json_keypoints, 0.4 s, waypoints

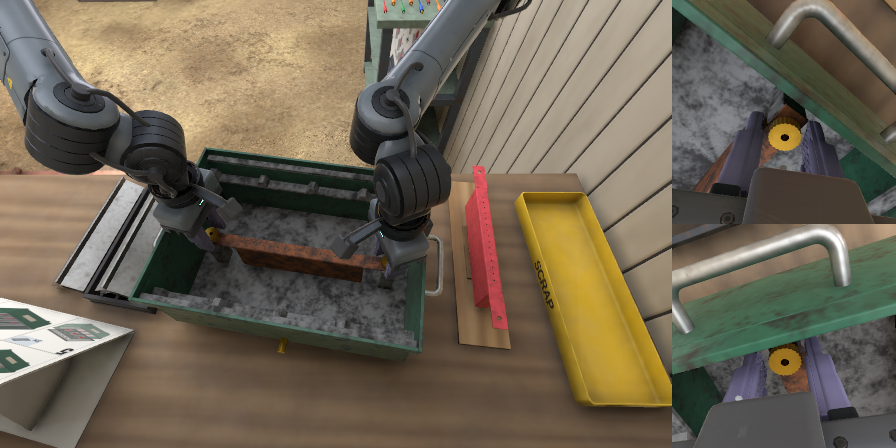R 291 -225 130, 0 0 -100, -98 19 0, 34. L 315 83 130, 0 0 -100, 91 41 0, 34. Base. Camera 558 24 640, -51 -6 -86, -9 100 -1
{"right": {"points": [290.2, -225.4, 250.0, 317.2, -230.4, 130.0, 264.0, -219.8, 129.9]}, "left": {"points": [315.5, 82.9, 250.2, 340.1, 94.0, 130.2, 290.6, 72.0, 130.2]}, "base": [0.0, 0.0, 0.000]}

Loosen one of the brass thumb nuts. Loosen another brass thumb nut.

{"right": {"points": [290.1, -224.3, 249.1, 305.5, -247.0, 129.2, 275.9, -201.5, 129.1]}, "left": {"points": [315.5, 83.6, 249.4, 340.7, 74.0, 129.4, 290.4, 94.1, 129.5]}, "base": [-0.2, -0.2, 0.000]}
